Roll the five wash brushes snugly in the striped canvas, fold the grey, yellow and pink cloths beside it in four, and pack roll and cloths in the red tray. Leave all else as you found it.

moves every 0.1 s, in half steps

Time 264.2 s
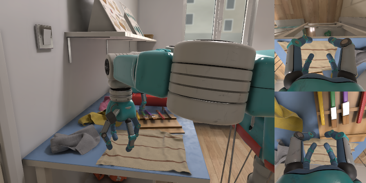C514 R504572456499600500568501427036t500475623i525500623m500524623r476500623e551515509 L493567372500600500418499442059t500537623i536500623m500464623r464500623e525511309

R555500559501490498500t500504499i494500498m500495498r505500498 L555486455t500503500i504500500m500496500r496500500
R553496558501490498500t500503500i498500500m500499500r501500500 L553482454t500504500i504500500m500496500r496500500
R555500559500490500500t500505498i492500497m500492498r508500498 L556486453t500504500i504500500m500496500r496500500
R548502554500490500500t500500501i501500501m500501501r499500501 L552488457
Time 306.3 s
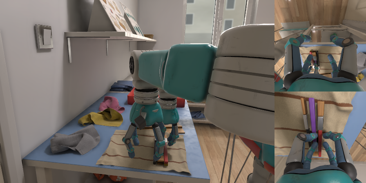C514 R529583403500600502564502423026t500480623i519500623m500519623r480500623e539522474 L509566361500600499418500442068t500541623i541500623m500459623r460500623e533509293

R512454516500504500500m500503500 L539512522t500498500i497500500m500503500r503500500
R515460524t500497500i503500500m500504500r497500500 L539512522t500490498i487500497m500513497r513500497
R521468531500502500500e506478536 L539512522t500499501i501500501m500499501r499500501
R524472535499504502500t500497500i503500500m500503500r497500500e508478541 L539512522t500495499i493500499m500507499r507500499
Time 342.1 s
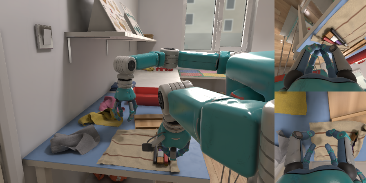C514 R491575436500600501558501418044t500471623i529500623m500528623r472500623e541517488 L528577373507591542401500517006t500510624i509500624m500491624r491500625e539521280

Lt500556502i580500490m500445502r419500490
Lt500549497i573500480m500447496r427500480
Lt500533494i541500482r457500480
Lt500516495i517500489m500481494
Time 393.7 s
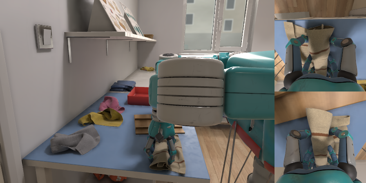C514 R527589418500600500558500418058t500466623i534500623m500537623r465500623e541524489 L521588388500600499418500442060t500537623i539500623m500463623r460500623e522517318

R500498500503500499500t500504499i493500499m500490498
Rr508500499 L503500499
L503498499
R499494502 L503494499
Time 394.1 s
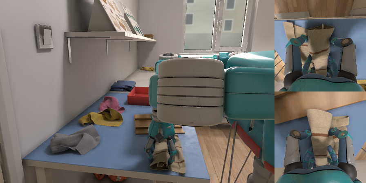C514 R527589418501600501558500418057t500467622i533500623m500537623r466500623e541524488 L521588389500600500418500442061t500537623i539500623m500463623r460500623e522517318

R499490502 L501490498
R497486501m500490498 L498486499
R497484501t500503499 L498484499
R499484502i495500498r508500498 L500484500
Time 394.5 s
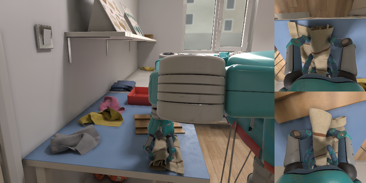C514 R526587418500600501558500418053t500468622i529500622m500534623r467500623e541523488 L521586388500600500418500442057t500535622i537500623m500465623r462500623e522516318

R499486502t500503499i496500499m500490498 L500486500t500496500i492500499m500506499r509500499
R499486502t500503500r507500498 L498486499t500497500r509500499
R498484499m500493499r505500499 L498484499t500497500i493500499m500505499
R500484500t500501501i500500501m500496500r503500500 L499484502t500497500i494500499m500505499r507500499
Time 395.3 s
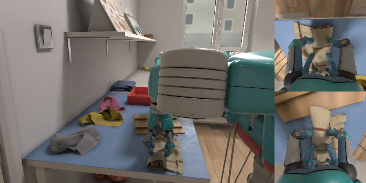C514 R525583418500600501558501418049t500469623i531500623m500531623r469500623e541521488 L520582389500600499418500443052t500533623i532500623m500467623r467500623e523514318

hold
Rt500497500i503500500m500503500r497500500 Lt500503500i503500500m500497500r497500500
R500496500 L500496500
Rt500496500i504500500m500504500r496500500 Lt500505500i505500500m500495500r495500500
R498496499 L498496499
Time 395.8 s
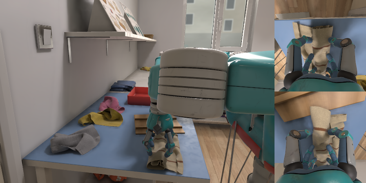C514 R525583418500600501558500418057t500465623i535500623m500535623r465500623e541521488 L520582389500600499418500443060t500537623i536500623m500464623r464500623e523514318

Rt500496500i504500500m500504500r495500500 Lt500505500i506500500m500494500r494500500
L498496499m500496500r496500500
R501496498t500496500i505500500m500504500r495500500 Lt500505500i506500500m500494500r494500500
R498496499499500502500 L498496499r496500500
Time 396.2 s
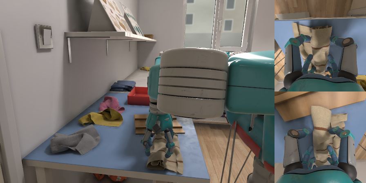C514 R525583418500600501558501418065t500461623i539500623m500539623r461500623e541521488 L519582389500600499418500443070t500542623i542500623m500459623r459500623e523514318

Rt500496500i505500500m500505500r496500500 Lt500505500i505500500m500494500r494500500
R500498500 L498498499i504500500m500496500r496500500
R501500498498500499500 L498500499502500501500
R501506498m500501500 L500506500
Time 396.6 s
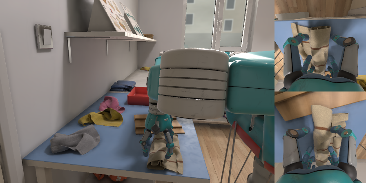C514 R524583418500600500558500418072t500458623i542500623m500542623r458500623e541521488 L519582388500600500418500443078t500546623i546500623m500454623r454500623e523514318

R500510500 L503510499
R500514500 L501514498
R500514500 L500514500
R500514500 L500514500
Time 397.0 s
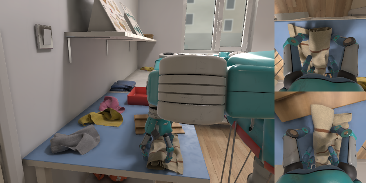C514 R524587418500600500558500418072t500458623i543500623m500543623r458500623e541523488 L519586388500600500418500443078t500546623i546500623m500454623r454500623e523516318

R500514500 L502512501
R500516500 L502514501
R500512500 L502512501
L502506501
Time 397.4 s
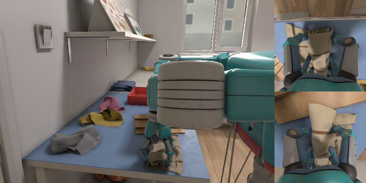C514 R524590418500600500558499418072t500458623i543500623m500543623r458500623e541525488 L519589388500600500418500443078t500546623i546500623m500454623r454500623e522518318

R502500501
hold
Rt500501500i498500500m500498500r501500500 Lt500499500i498500500m500502500r502500500
Rt500505500i493500500m500493500r507500500 Lt500494500i492500500m500508500r508500500
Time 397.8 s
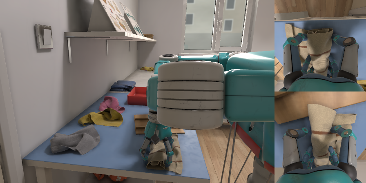C514 R524590418500600500558499418072t500458623i542500623m500543623r458500623e541525488 L519589388500600500418500443078t500546623i546500623m500455623r455500623e522518318

Rt500501500i499500500m500499500r501500500 Lt500490499i485500498m500515498r515500498
Ri499500500m500498500 Lt500488499i484500498m500516498r516500498
R503498499t500501500i498500500m500498500r501500500 Lt500489498i485500497m500515497r515500497
Rt500506499i492500499m500491499r508500499 Lt500493499i490500499m500509499r512500498
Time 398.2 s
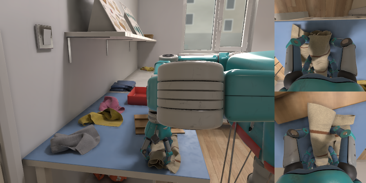C514 R524590418500600500558500418068t500460623i540500623m500541623r460500623e541525488 L519589388500600500418500443059t500536622i536500622m500464622r461500623e522518318

Rt500510499i486500498m500485498r515500498 L503496499t500496500i493500500m500507500r509500499
Rt500511498i485500497m500484497r515500497 Lt500501501i501500501m500500501r502500501
R502498501t500510498i486500497m500485497r514500497 Lr502500500
Rt500503500i496500500m500493499r506500499 Lt500501500m500500499r502500500
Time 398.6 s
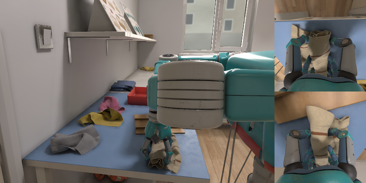C514 R524590418500600500558500418057t500466622i532500622m500536623r466500623e541525488 L519589389500600500418500443062t500538623i538500623m500462623r460500623e522518318

Rt500503500 L503500499t500499500i499500500m500501500
R504498500t500502500i498500500m500495500r504500500 Lr503500500
Rt500501500i499500500m500498500r502500500 L503498499t500497500i496500500m500504500r506500500
Rt500505499i493500499m500492499r508500499 Lt500495499i494500499m500506499r507500499
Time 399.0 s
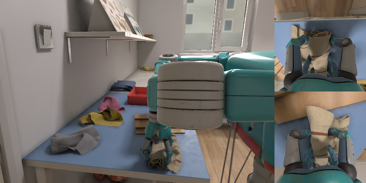C514 R524590418500600500558500418058t500466623i533500622m500537623r465500623e541525488 L519589388500600500418500443061t500537624i538500623m500462623r461500624e522518318

Rt500509498i487500497m500486497r514500497 L503498499t500491498i487500497m500513497r513500497
Rt500511497i485500496m500483496r517500495 Lt500487496i482500495m500518495r518500495
Rt500511497i485500496 L503498499t500488497i483500496
R504500502t500511497i486500496m500483496r516500495
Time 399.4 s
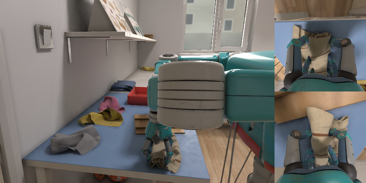C514 R525590418500600500558500418055t500468623i530500622m500536623r467500623e541525488 L519589388500600500418500443056t500533622i534500622m500463623r462500623e522518318

Ri486500496 Lt500490498r517500496
Li485500496
R503500499r515500496 L503498499t500491498i486500496m500518496r517500496
hold
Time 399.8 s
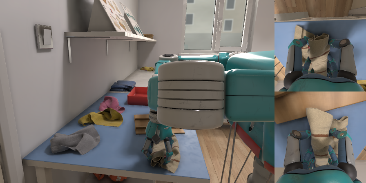C514 R525590418500600500558500418055t500468623i530500622m500536623r468500622e541525488 L519589388500600500418500443054t500531622i531500622m500464623r464500623e522518318

hold
hold
hold
hold
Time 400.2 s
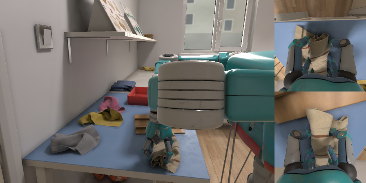C514 R525590418500600500558500418054t500468623i530500622m500535623r468500623e541525488 L519589388500600500418500443054t500531622i531500622m500464623r464500623e522518318

Rm500483496
Lt500491497m500519495r518500496
hold
Rr515500496
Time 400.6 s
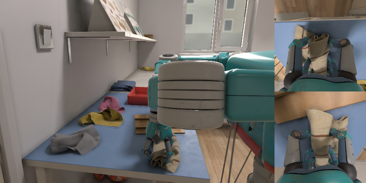C514 R525590418500600500558500418054t500468623i530500622m500535623r468500623e541525488 L519589388500600500418500443053t500530622i530500622m500464623r464500623e522518318

hold
hold
hold
L502498501500498500500
hold
hold
hold
hold
Rt500511497
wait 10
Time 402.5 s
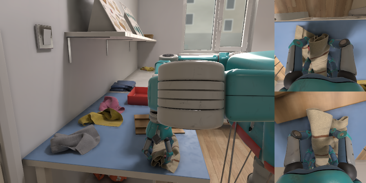C514 R525590418500600500558500419053t500469623i530500622m500535623r469500623e541525488 L519589388500600500418500443053t500530622i530500622m500464623r466500623e522518318

hold
hold
Ri485500495
hold
hold
hold
hold
Rm500483495
hold
hold
Ri485500496
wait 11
R503500499 L500494500
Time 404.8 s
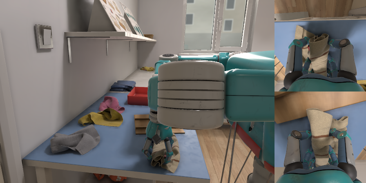C514 R525589418500600500558500418053t500469623i530500623m500535623r469500623e541525488 L519589388500600500418500443053t500530622i530500622m500464623r466500623e522518318

R504496500 L502490501
R504490500 L499484502500498500500
R503484499i485500495 L499480502
R500480500 L497476501
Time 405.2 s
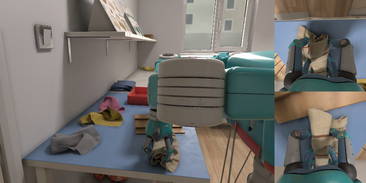C514 R525588418500600500558500418053t500469623i530500623m500535623r469500623e541524488 L519587388500600500418500442053t500530622i530500622m500463623r466500623e522517318

R500478500 L497474501
R500474500 L497472501
R498474499 L497474501
L497482501
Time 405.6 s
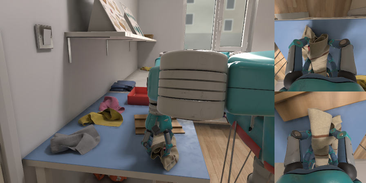C514 R524583418500600500558500418053t500469623i530500623m500535623r469500623e541522489 L519582388500600500418500443053t500530622i530500622m500463623r466500623e523514318

R501494498
hold
hold
hold
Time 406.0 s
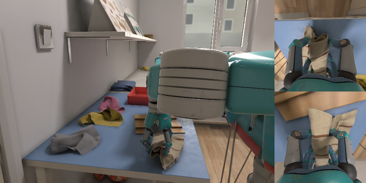C514 R524583418500600500558500418053t500469623i530500623m500535623r469500623e541521489 L518581388500600500418500443053t500530622i530500622m500463623r466500623e523514318

hold
hold
R501480498502500501500 L498478499
R498462499 L496462500501498498500
R496452500 L493452501
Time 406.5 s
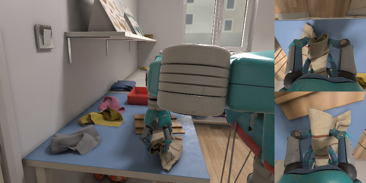C514 R524579418500600500557501418053t500469623i530500623m500534623r469500623e541519488 L518578388500600500418500443053t500530622i530500622m500463623r466500623e523512317

R496452500 L490450502
R494450499r515500495 L490448502
R494450499 L490448502
R495450502 L490448502
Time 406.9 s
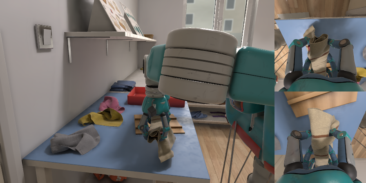C514 R522569418500600500557501418053t500469623i530500623m500534623r469500623e542514488 L516568389501600500418500443053t500530622i530500622m500463623r466500623e524507317

R496454500e502470495 L490452502
R498470499 L493470501
L498486499
hold
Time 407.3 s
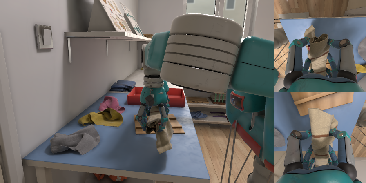C514 R521563418499600500557501418052t500469623i530500623m500534623r469500623e542510488 L515562389501600500418500443054t500530622i530500622m500463623r467500623e525504317

hold
L500496500
hold
hold
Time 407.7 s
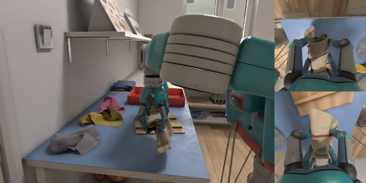C514 R521563418500600500557501418052t500469623i530500623m500534623r469500623e542510488 L515562389501600500418500443054t500530622i530500622m500463623r467500623e525504317

hold
hold
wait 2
R492496499501498512500 L488494501503496512500
R480494500504498521500 L478492501505496524500
